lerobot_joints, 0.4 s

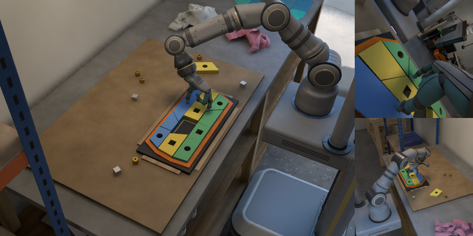R joints -14 42 23 74 14 92 -150, 386 265 902, 1 20 -98, -100 2 -1, 41, tips 13 2 105, 13 76 106, 5 36 61. Torso joints 481. Base. Camera -33 1183 1798, 34 -64 -69, -87 -48 1
{"j1.pos": -13.7, "j2.pos": 41.7, "j3.pos": 23.4, "j4.pos": 73.7, "j5.pos": 13.6, "j6.pos": 92.3, "j7.pos": -150.4, "grip.pos": 51, "thumb_x.pos": 13.0, "thumb_y.pos": 2.3, "thumb_z.pos": 104.6, "index_x.pos": 12.9, "index_y.pos": 76.0, "index_z.pos": 105.5, "middle_x.pos": 5.4, "middle_y.pos": 36.2, "middle_z.pos": 60.7, "t1.pos": 480.9, "forward.pos": 0.0, "left.pos": 0.0, "turn_left.pos": 0.0}

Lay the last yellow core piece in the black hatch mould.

{"j1.pos": -3.1, "j2.pos": 34.3, "j3.pos": 18.9, "j4.pos": 79.8, "j5.pos": 18.2, "j6.pos": 91.9, "j7.pos": -144.2, "grip.pos": 52, "thumb_x.pos": 12.9, "thumb_y.pos": 2.1, "thumb_z.pos": 104.6, "index_x.pos": 13.1, "index_y.pos": 76.4, "index_z.pos": 105.5, "middle_x.pos": 5.4, "middle_y.pos": 36.3, "middle_z.pos": 62.1, "t1.pos": 480.8, "forward.pos": 0.0, "left.pos": 0.1, "turn_left.pos": 0.0}
